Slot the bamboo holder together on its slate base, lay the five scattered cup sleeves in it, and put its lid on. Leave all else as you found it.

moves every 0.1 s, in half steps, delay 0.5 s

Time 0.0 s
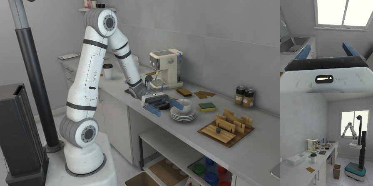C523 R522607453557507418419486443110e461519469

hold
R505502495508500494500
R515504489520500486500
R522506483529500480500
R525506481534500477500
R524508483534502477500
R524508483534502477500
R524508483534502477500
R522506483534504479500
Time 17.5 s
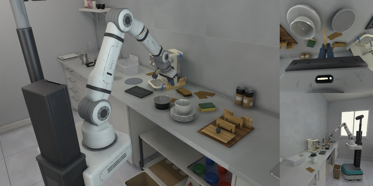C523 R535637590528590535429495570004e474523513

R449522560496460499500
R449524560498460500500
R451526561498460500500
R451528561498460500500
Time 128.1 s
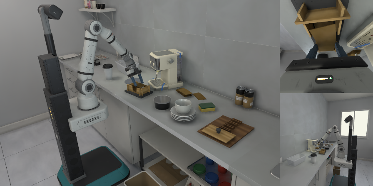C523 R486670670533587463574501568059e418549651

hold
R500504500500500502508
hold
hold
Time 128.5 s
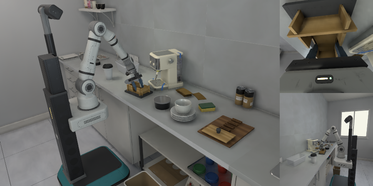C523 R486676670533587463574501568059e422551655

hold
hold
hold
R500466498
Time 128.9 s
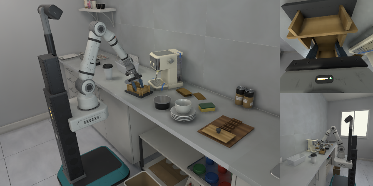C523 R486676670534587463574500568063e422551655

R500426498
R507396497502498500500
R516400493502494500500
R540438478500480500500
R556478461500468500460
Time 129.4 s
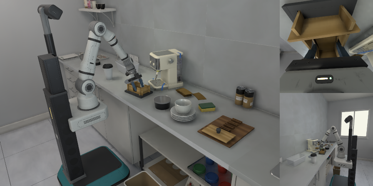C523 R485676670533587463574501568067e421550654

R557500447500462500500
R548502441500460498500
R558500442499460496500
R580498444499462494500
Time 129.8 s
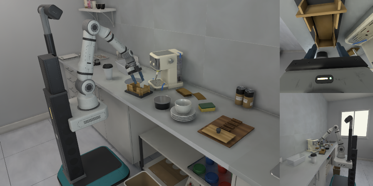C523 R490656669535587466569500572067e411546644

R601498453497466493500
R609498461497472493500
R614500469497476495500
R617504473499480496500
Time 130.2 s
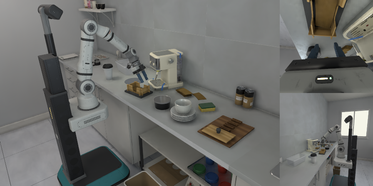C523 R501657657544587478547499588038e411545638

R616508479499482496500
R615514483497484495500
R616518485497488495500
R616522487499490496500
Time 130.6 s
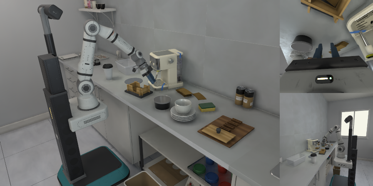C523 R519657650550586486529499596027e422548637

R615524489499490496500
R615526491499490496500
R614528493500492498500
R612530493500494498500
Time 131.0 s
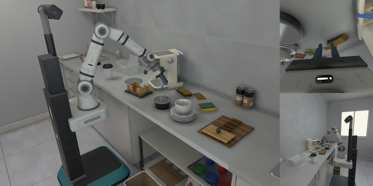C523 R546660645553584492516499599027e439555637

R612532495499494496500
R612532497499494496500
R605532497500496498500
R591528498500496498500
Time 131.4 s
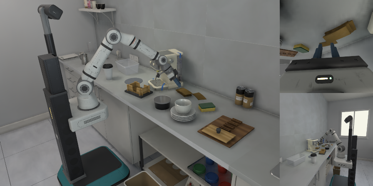C523 R569665642555583495510500600027e457567636

R555518500
hold
hold
hold
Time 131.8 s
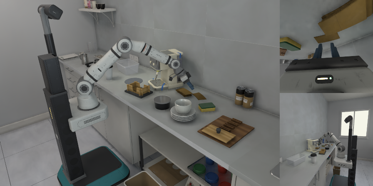C523 R589671641557582496506500600027e473584636

R501528504
R501552504502500502500
R500560502
R502542500
